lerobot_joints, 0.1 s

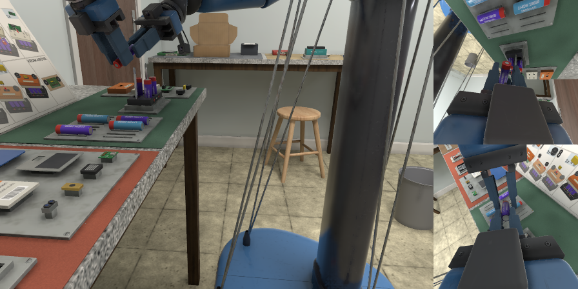R joints -29 -10 94 49 -40 -61, 414 93 951, 39 77 -50, 89 -45 0, 17. L joints 2 8 87 28 -108 67, 433 131 937, -23 -45 -86, 89 -45 0, 28. Torso joints 832. Base. Camera 156 806 1001, 10 -93 -35, -99 -11 0
{"right_j1.pos": -28.8, "right_j2.pos": -10.5, "right_j3.pos": 94.5, "right_j4.pos": 49.4, "right_j5.pos": -40.4, "right_j6.pos": -60.7, "right_grip.pos": 18, "left_j1.pos": 2.3, "left_j2.pos": 7.6, "left_j3.pos": 86.9, "left_j4.pos": 27.8, "left_j5.pos": -108.3, "left_j6.pos": 66.7, "left_grip.pos": 30, "t1.pos": 832.1, "forward.pos": 0.0, "left.pos": 0.0, "turn_left.pos": 0.0}

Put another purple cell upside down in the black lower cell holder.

{"right_j1.pos": -28.7, "right_j2.pos": -10.6, "right_j3.pos": 94.7, "right_j4.pos": 49.4, "right_j5.pos": -40.5, "right_j6.pos": -60.6, "right_grip.pos": 13, "left_j1.pos": 2.3, "left_j2.pos": 7.6, "left_j3.pos": 86.9, "left_j4.pos": 27.8, "left_j5.pos": -108.3, "left_j6.pos": 66.6, "left_grip.pos": 30, "t1.pos": 832.2, "forward.pos": 0.0, "left.pos": 0.0, "turn_left.pos": 0.0}
